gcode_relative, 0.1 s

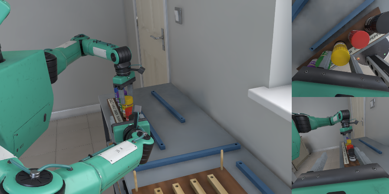R 443 80 200, -40 92 0, 92 40 -1, 84. L 362 411 129, 1 1 -100, -38 -93 -1, 52. Base. Camera 699 -781 639, -19 91 -38, 98 17 -9

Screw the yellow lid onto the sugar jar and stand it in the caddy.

T2 G91 G1 X0.0 Y0.0 Z-3.7 A0.0 B0.0 C0.0 S42.8
